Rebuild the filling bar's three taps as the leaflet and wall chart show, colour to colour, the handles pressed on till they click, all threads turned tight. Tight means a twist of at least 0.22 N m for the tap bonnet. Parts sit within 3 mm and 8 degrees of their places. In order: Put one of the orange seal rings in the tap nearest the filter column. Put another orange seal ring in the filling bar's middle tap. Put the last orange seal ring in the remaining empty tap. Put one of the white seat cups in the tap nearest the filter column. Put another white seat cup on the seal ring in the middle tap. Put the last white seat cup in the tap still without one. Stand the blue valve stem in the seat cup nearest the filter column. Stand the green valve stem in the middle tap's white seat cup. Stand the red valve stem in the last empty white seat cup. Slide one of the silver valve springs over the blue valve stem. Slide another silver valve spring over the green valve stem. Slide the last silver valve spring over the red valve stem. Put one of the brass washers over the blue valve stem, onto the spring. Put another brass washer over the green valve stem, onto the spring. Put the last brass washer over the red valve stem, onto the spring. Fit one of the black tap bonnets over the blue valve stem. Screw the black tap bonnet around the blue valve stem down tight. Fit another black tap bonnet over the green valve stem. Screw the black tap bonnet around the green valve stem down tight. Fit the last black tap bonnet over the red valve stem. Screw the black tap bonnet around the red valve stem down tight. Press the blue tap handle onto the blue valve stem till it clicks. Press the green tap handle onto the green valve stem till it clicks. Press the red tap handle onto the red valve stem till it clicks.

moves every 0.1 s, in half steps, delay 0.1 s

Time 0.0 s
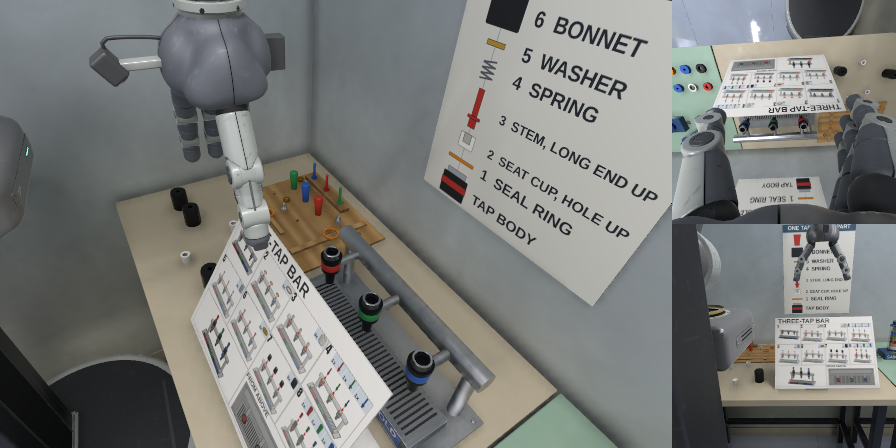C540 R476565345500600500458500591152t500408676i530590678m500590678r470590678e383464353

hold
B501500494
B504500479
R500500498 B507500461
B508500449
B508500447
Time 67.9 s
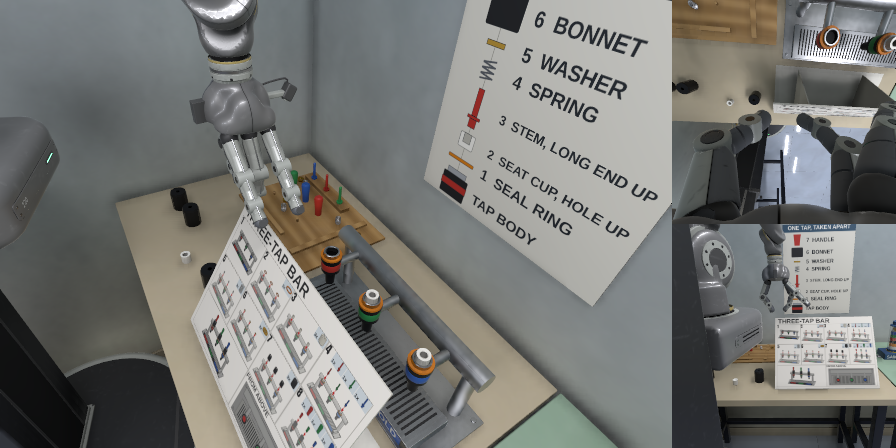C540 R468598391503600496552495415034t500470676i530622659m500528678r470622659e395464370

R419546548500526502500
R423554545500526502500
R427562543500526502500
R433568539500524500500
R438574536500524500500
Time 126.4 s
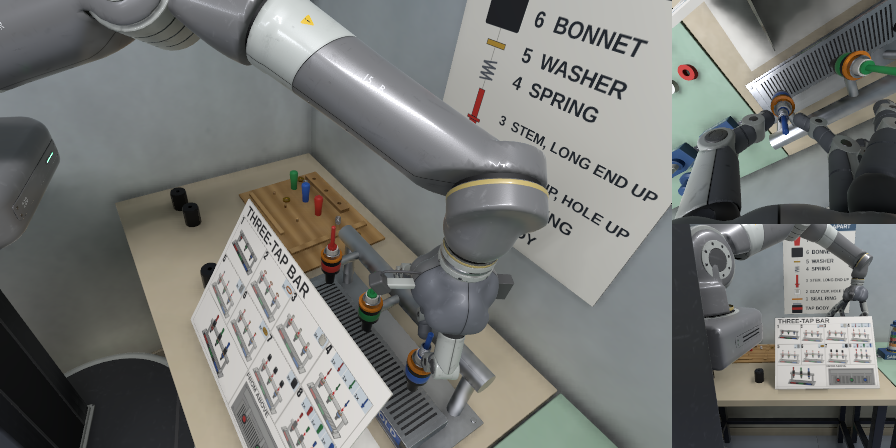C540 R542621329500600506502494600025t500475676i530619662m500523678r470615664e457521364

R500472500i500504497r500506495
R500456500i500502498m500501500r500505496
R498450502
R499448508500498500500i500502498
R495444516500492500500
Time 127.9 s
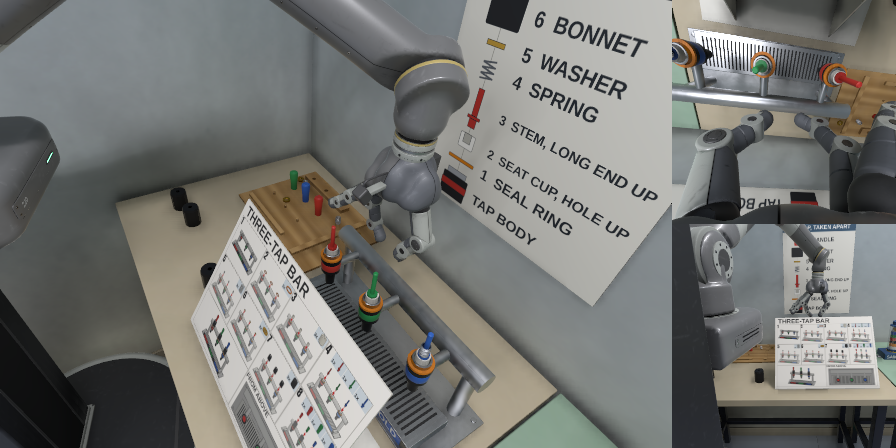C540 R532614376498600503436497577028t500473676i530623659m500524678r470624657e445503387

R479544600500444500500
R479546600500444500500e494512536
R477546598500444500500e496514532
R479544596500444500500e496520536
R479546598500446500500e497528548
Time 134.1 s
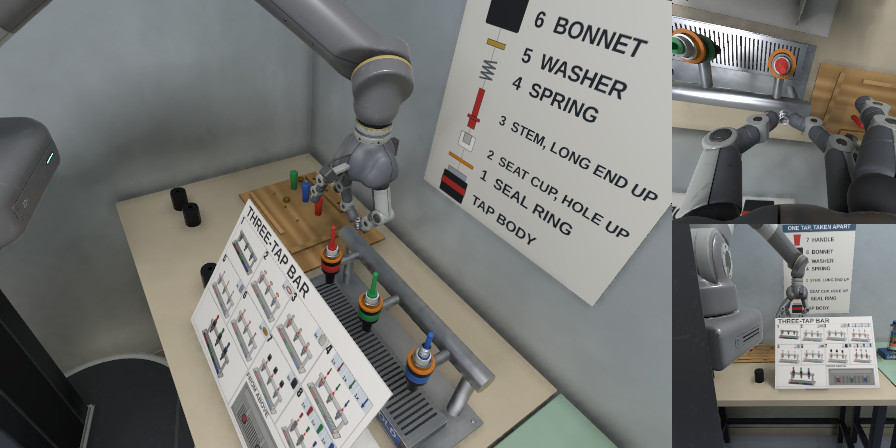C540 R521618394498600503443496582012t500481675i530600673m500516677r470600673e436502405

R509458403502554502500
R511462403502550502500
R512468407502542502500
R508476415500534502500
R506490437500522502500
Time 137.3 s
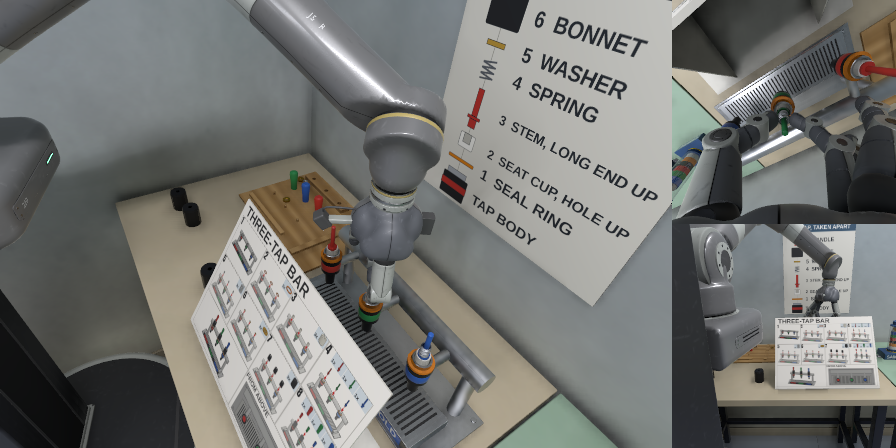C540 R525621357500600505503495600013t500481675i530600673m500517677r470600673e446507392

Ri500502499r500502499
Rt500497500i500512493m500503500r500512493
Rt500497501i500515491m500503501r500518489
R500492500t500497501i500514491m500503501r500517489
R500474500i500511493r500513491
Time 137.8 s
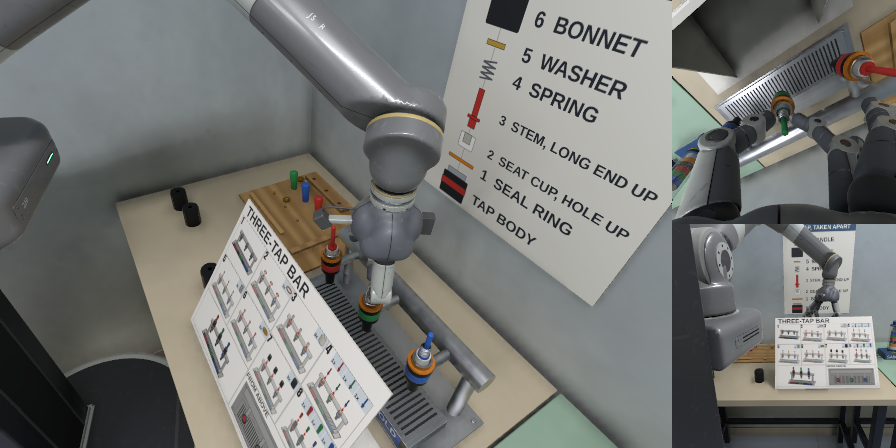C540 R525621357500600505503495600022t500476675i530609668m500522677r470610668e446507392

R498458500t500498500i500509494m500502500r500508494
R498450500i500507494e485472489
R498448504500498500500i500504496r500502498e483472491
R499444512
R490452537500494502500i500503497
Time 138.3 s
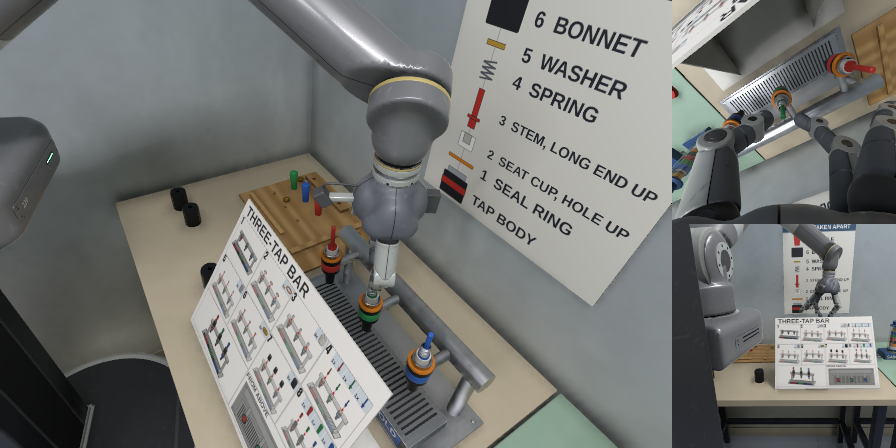C540 R525610357500600505502495600028t500474676i530621660m500524678r470624658e442501391

R483466569500490502500i500503497
R478482592500490500500i500503497
R475498600500488500500i500503497
R473508602500486500500i500503497
R473516602500484502500i500503497
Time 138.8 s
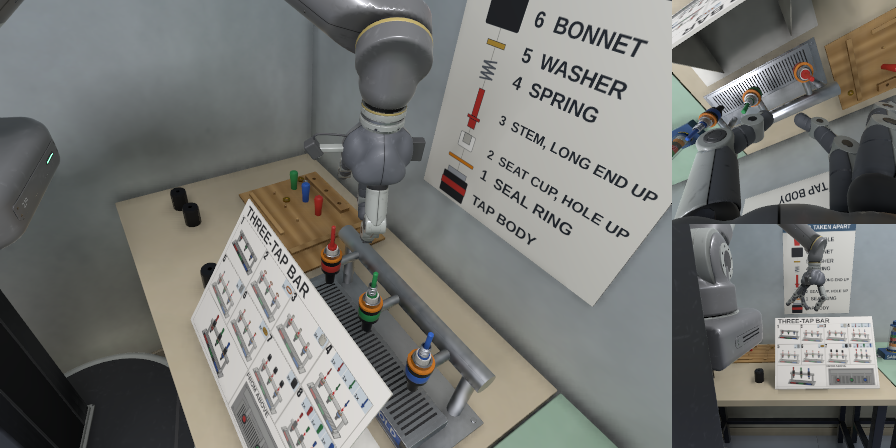C540 R520602377500600505493495600028t500473676i530618663m500524678r470625657e433495400

R475520602500482502500
R475524600500482500500
R475528598500482500500
R475530598500480500500i500506495
R477530598502480500500e486510531
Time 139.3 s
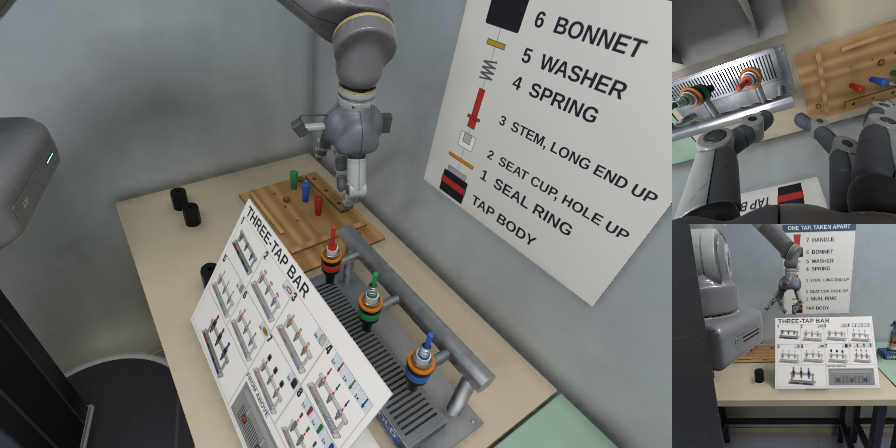C540 R512609405498600504477495597028t500473676i530615665m500524678r470625657e426495412

R477532598502480500500e488512531
R477534598500480500500i500505496e488518535
R475536598500480500500i500505496
R475536596502480500500i500505496
R477536596502480500500i500504496
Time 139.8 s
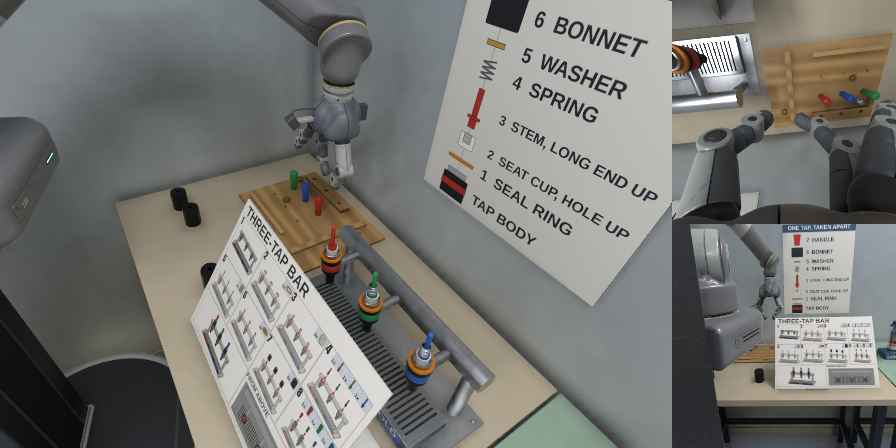C540 R506618433497600504458495591028t500473676i530620661m500524678r470625657e422500422

R476540594500480500500i500503497
R477542596502480500500
R476542594502480500500
R476542592502482500500
R476546592502482500500
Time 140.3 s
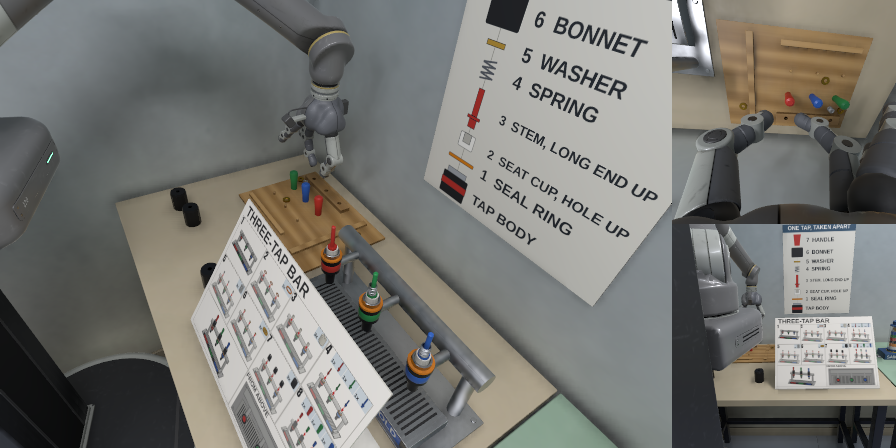C540 R499629459496600504442495581028t500473676i530624657m500524678r470625657e420510432

R476548592502484498500
R476552590502486498500
R478554588502486500500
R482556581502486500500e507564522
R483558571502490500500
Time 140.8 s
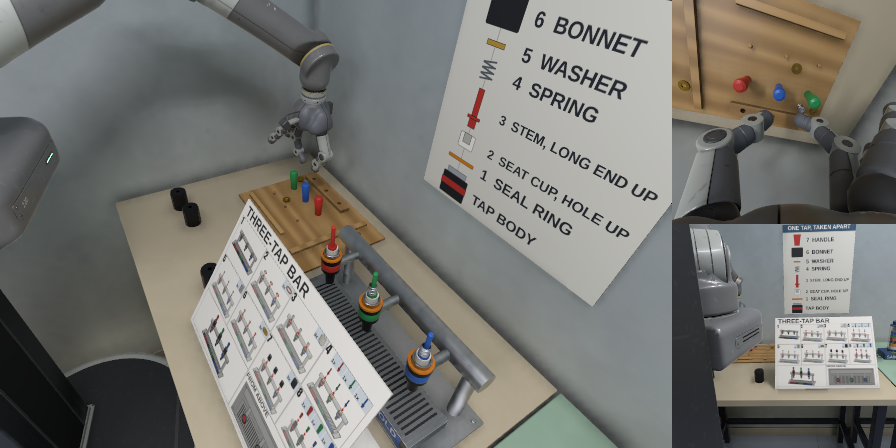C540 R493643485495600504430494571028t500473676i530625657m500524678r470625657e419526442

R487552551502492500500
R492540531
R499524512502498498500
hold
R500500500
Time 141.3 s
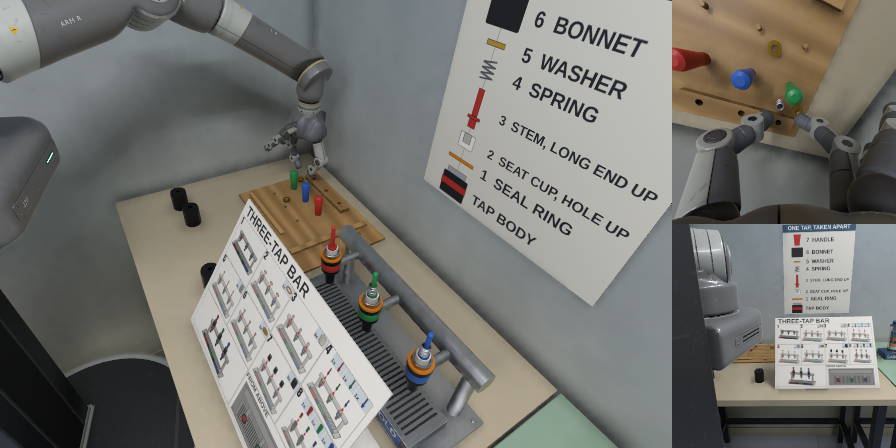C540 R489656497495600503425494566028t500473676i530625657m500524678r470625657e421540446

hold
hold
hold
R502516496
R502534494502500502500
R502542496
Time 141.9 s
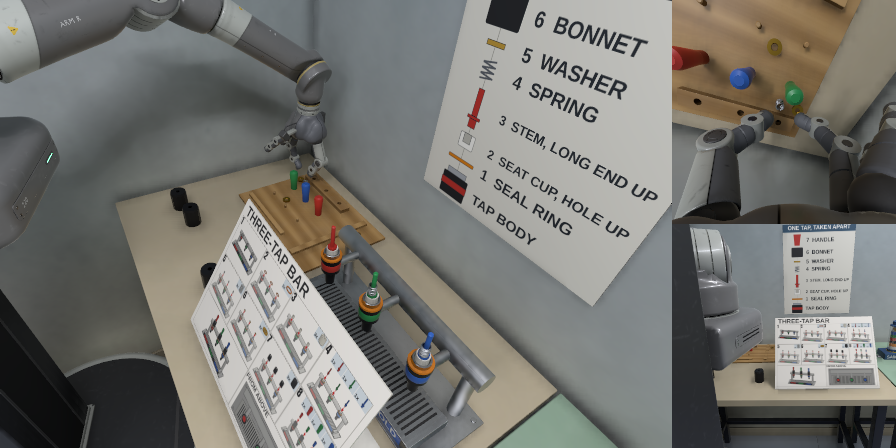C540 R490657497496600504425494566028t500473676i530625657m500524678r470625657e421541446

R502540498
R500532498
R500520500
R500510500
hold
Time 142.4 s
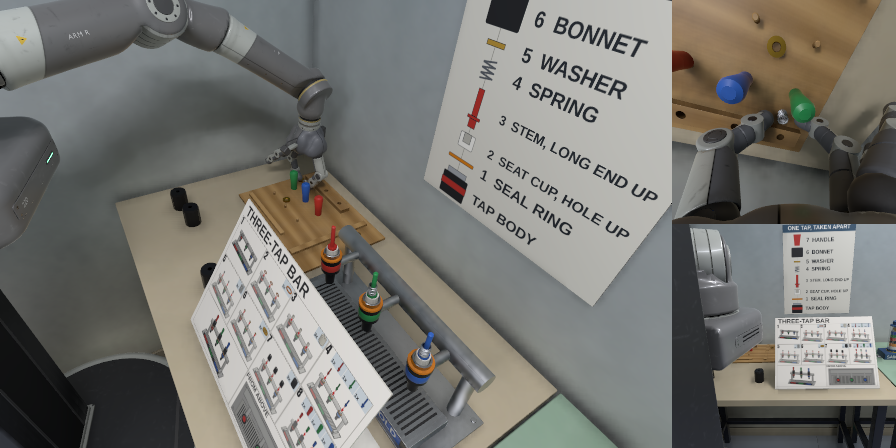C540 R490667497495600505425493566028t500473676i530625657m500524678r470625657e423547445

hold
Rt500504500m500496500
Rt500507500m500493500
Rt500503499i500498502m500495498r500498502
Rt500505499i500493506m500493498r500493506
Rt500503500i500501500m500497500r500500499
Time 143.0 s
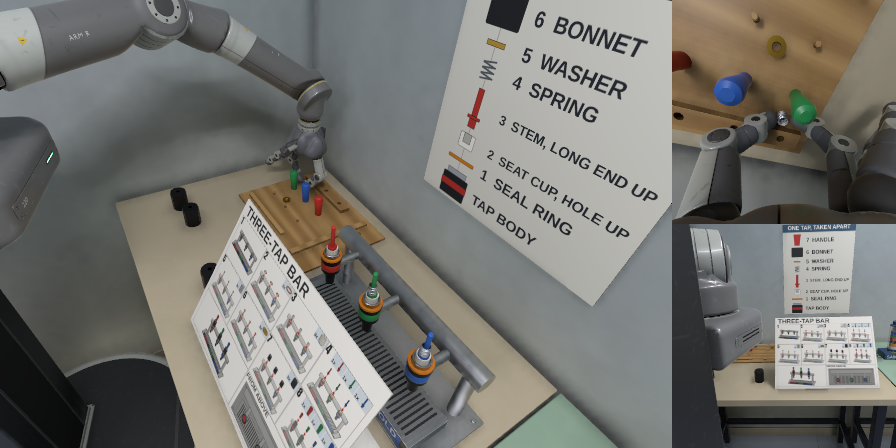C540 R490667497495600505425493566017t500478675i530624658m500519677r470624658e423548445

Rt500503501i500502498r500502498
Rt500500501m500498502
Ri500501499m500499500r500502499
Rt500503499i500496504m500495498r500495504
Rt500504498i500493506m500495497r500493506
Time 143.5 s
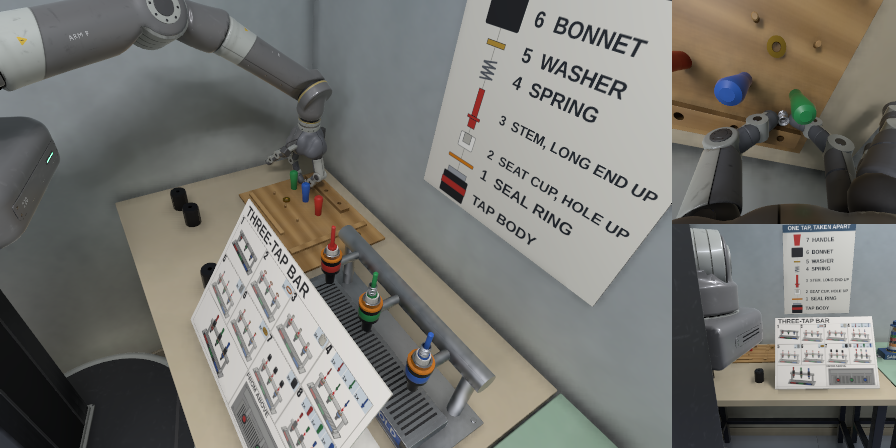C540 R490667497495600505425493566014t500480676i530624657m500516678r470625657e423548445

Rt500506498i500493506m500493498r500493506
Ri500492506m500494498r500492506
Ri500492506r500492506
Ri500492506r500492506
Ri500492505r500492505
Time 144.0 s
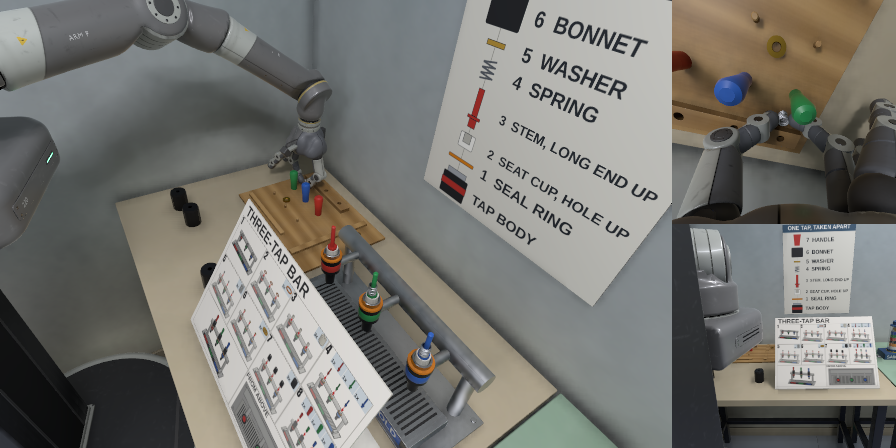C540 R490667497495600505425493566011t500481675i530613666m500516678r470613666e423548445

R500498500r500493504
R500484500
R498466504i500495502r500495503
R497446510i500495503r500495503
R497430512
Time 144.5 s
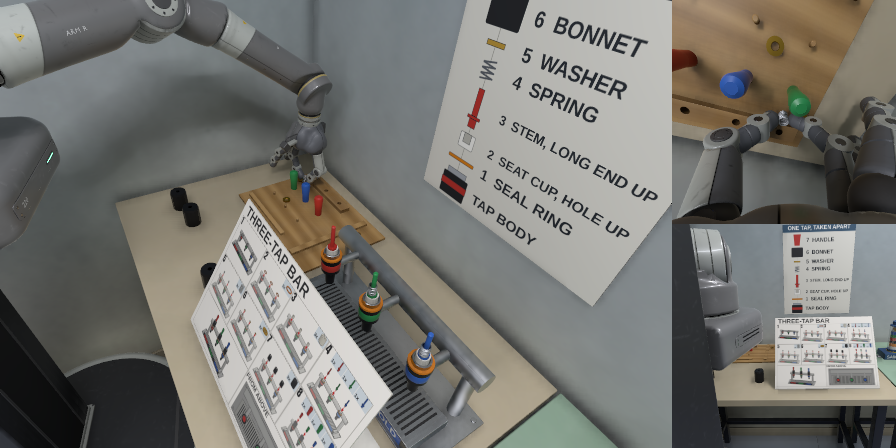C540 R490662497495600505425493566011t500481675i530604672m500516678r470604672e422545446

R502414494
R506408470e489420483
R508414447e494416474
R511424429
R514436419
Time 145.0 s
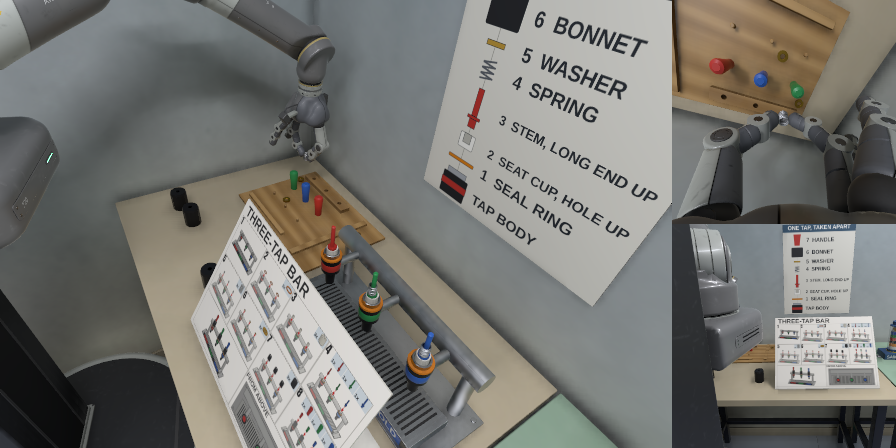C540 R491639490495600505425493566011t500481675i530601673m500516678r470601674e419526443

R514444411
R515450405
R517454405
R515460405
R515462401
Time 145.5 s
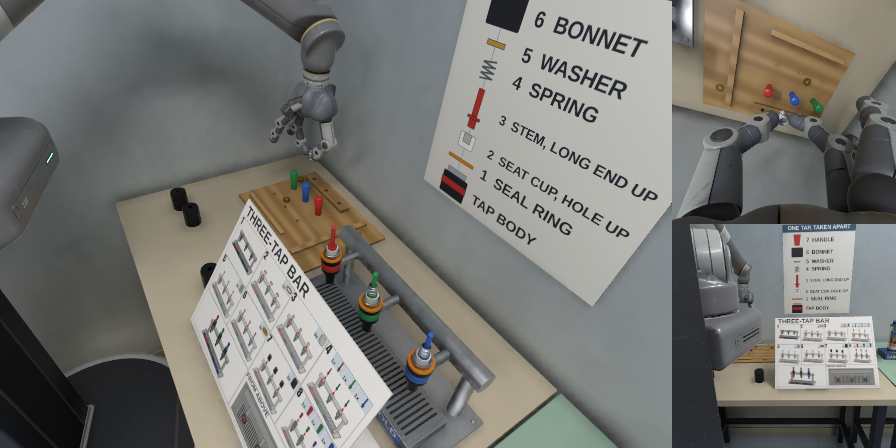C540 R495624465495600506425493566011t500481675i530601674m500516678r470601674e418507433

R517464401e509458455
R517468401
R517470399
R515472399
R515474399
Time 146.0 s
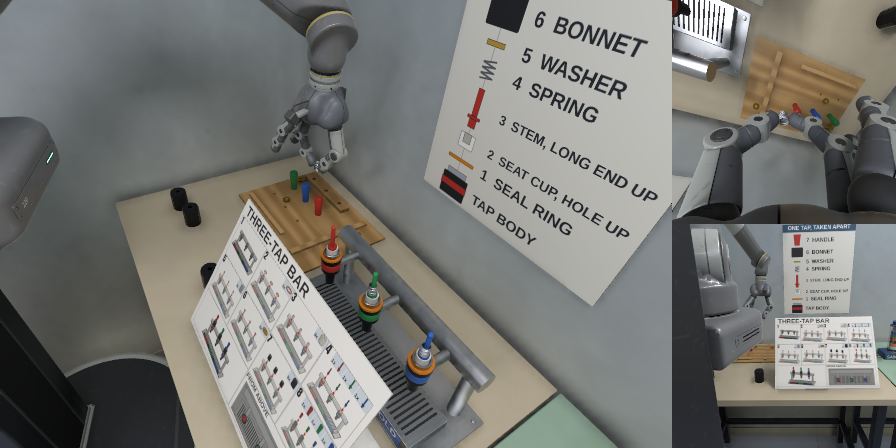C540 R500615437495600505425493566011t500481675i530601674m500516678r470601674e419496421

R517476399
R517478399
R517478399
R517480399
R517482399
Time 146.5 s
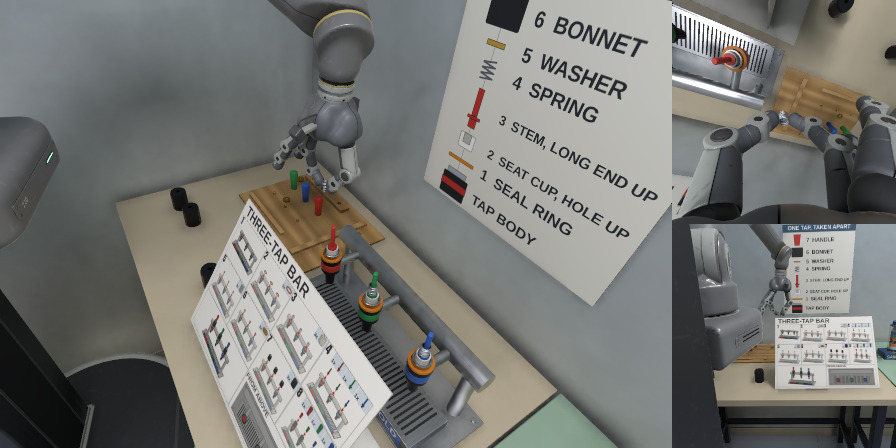C540 R504608409495600505425493566011t500481675i530601674m500516678r470601674e422490410

R515486403e519492457
R514490411
R510496435
R507500459
R503502482
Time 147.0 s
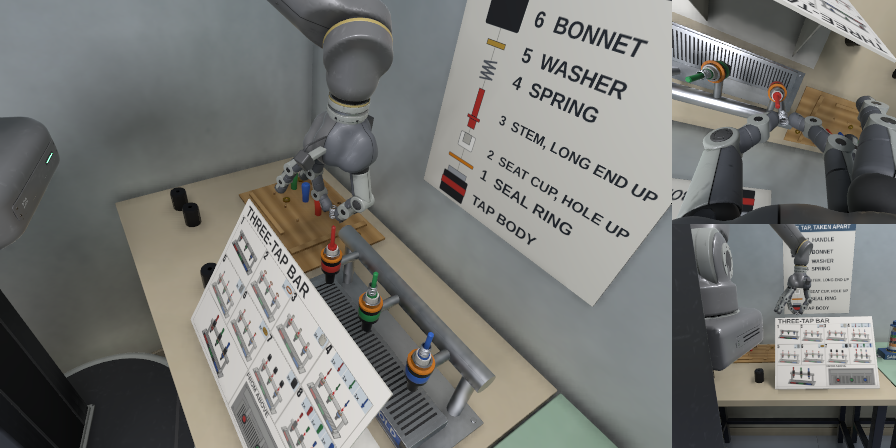C540 R508606386495600505425492566011t500481675i530601674m500516678r470601674e426488400

hold
hold
R500500500
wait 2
R500512502
R500526502498500502500
